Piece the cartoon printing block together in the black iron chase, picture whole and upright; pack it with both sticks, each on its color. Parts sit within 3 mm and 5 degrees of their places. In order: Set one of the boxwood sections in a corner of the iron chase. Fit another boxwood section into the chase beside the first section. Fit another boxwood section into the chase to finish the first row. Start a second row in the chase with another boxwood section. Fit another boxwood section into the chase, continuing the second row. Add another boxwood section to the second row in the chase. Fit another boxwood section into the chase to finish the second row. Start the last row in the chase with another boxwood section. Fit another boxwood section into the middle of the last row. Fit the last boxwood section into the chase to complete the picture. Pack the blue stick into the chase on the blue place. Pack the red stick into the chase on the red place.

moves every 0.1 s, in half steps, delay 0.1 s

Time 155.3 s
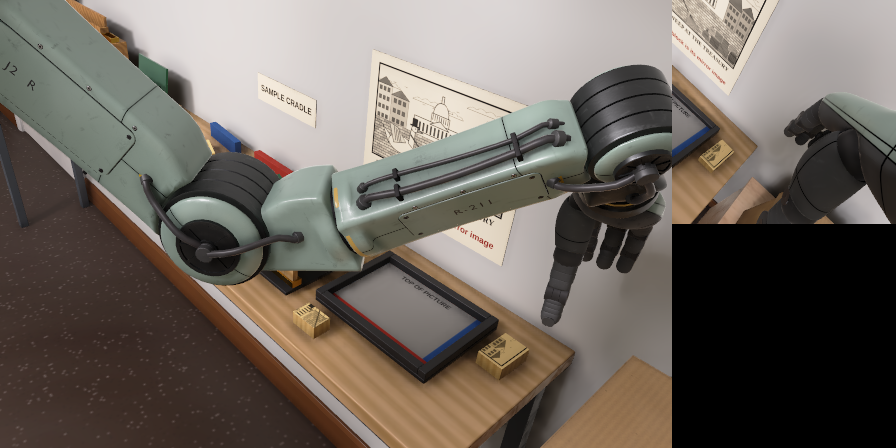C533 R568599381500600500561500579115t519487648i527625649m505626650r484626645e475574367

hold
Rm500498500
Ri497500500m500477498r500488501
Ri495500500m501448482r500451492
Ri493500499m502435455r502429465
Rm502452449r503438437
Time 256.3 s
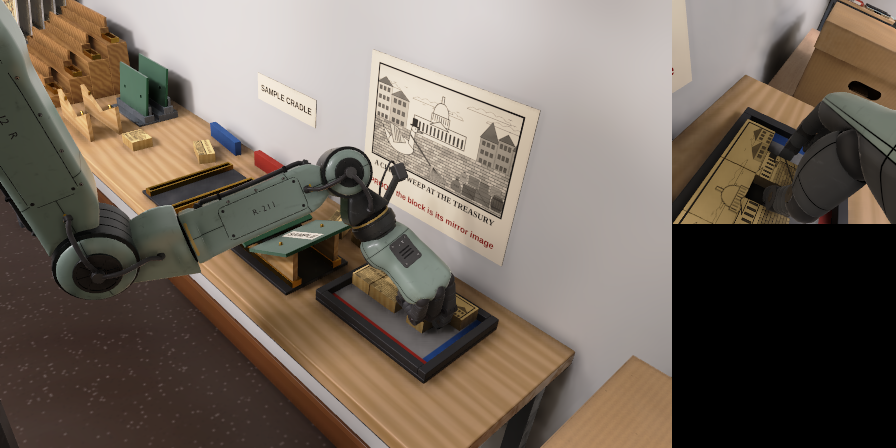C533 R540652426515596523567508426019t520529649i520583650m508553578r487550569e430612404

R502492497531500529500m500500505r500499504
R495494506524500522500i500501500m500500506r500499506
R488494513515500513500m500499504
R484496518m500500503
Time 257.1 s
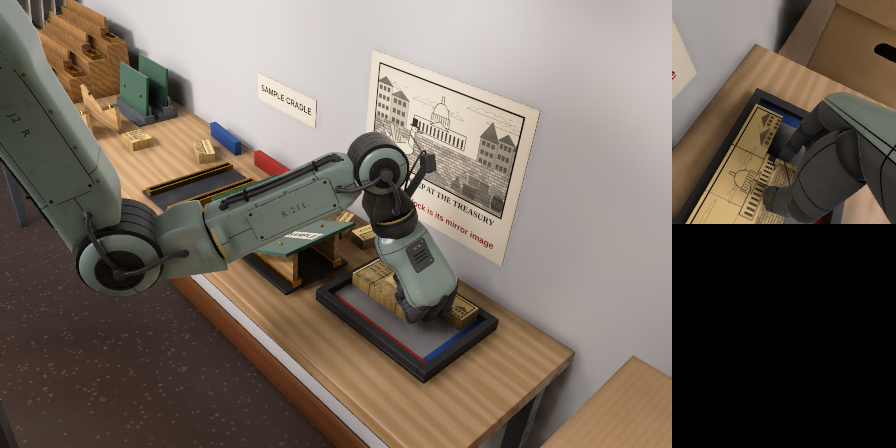C533 R535650431496590543562536430020t520529649i520584650m508552586r487548577e435611404

hold
Ri500499500
hold
R500498500
R502492497
R504484495t500498500i499500500
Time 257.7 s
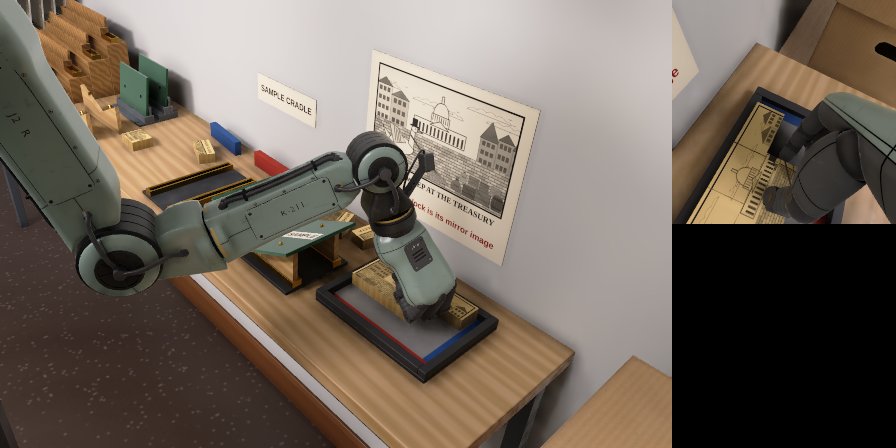C533 R535650431496590543562536430020t520529649i520584650m508552586r487549577e435611404

R500474500500496500500t500494500i499505500m500500501r500500501
R495462511500492500500t500491500i500508500m500500502r500500502
R483454534497482500500t500489500i500511500m500500503
R468448558496468499500t500489500i500511500
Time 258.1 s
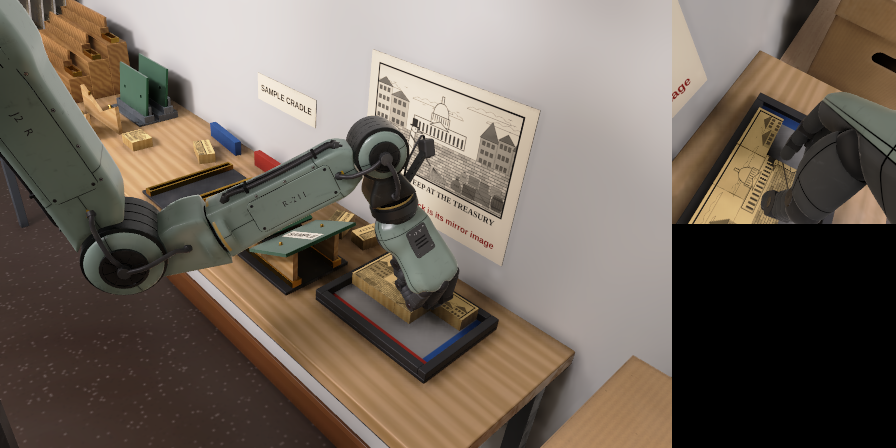C533 R534642434493591542567535435032t520521649i520591650m508552588r487548579e436610405

R450452583494456498500t500490500i500510500r500500501
R439460599494448498500
R434468605494442498500
R430472607495440496500
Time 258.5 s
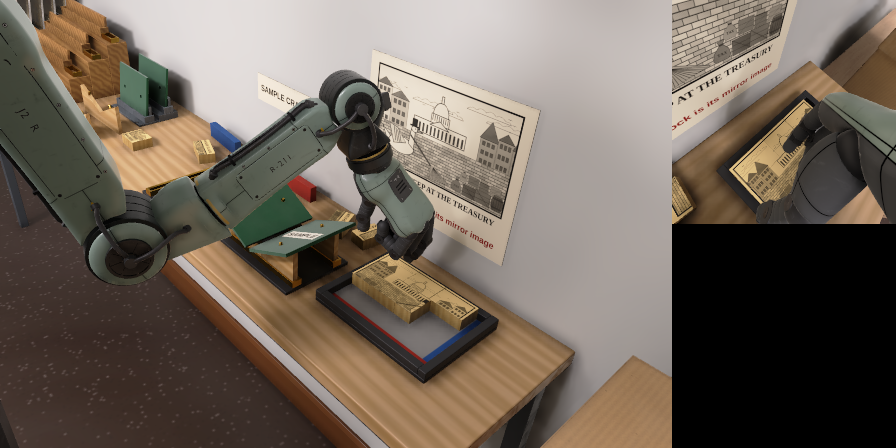C533 R521633454481593532587531463046t520511649i520601650m508552589r487548580e434610410

R427476608495442496500
R425482608495442496500
R423488607496442495500
R419494606497442493500
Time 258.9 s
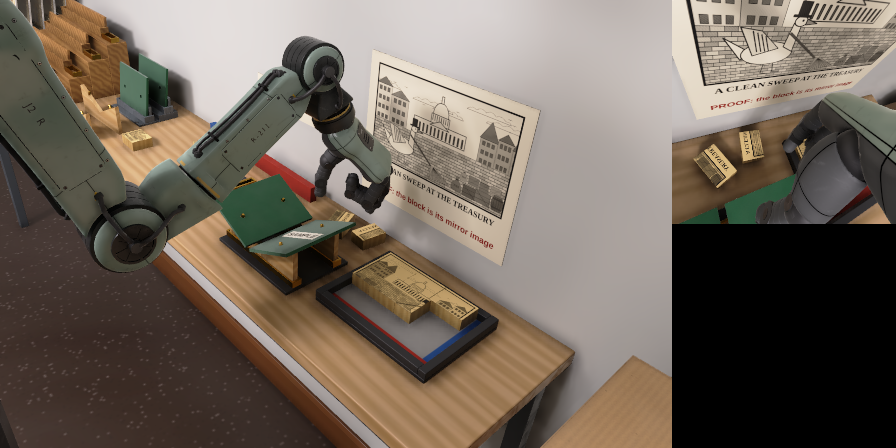C533 R504629477474595517597526503047t520511649i520601650m508552589r487548580e431610416

R415498604499442494500
R414500603499444494500
R412500602499444494500
R412502599502444494500
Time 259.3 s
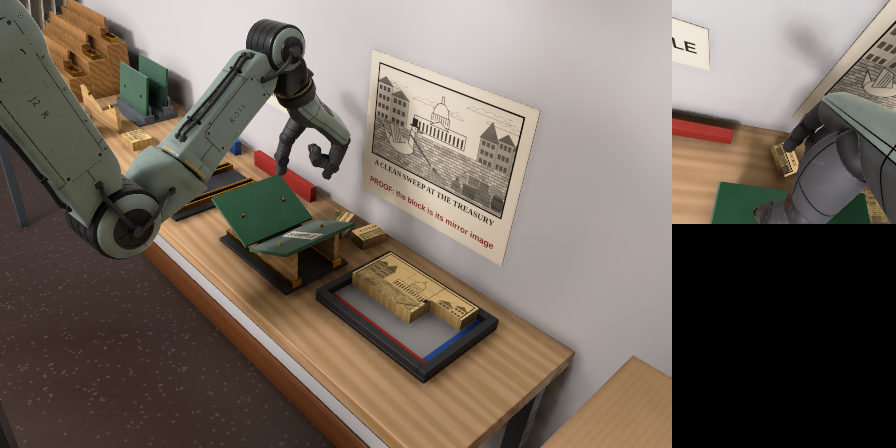C533 R485628499475597503588522543047t520511649i520601650m508552589r487548580e427610423

R410500598502444494500
R407500595502446494500
R405500594505446494500
R402502592505446494500
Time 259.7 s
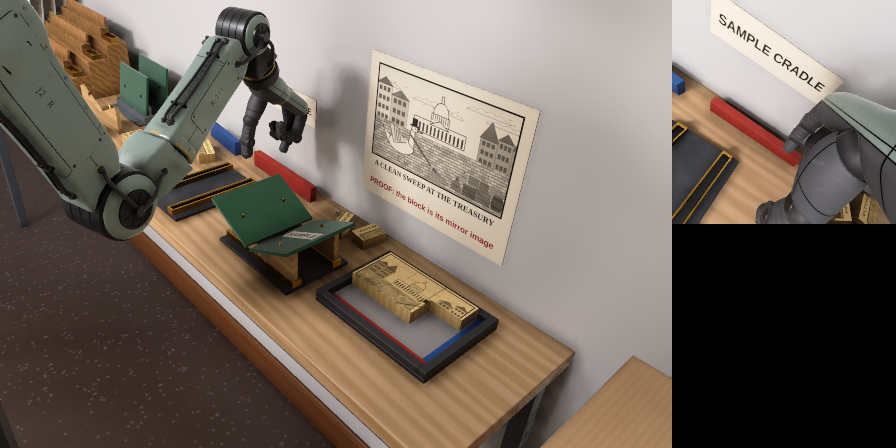C533 R465628519481598494563517575047t520511649i520601650m508552589r487548580e423608430

R400500591505446494500
R400500588506446495500
R398502587505446496500
R398504584507446497500
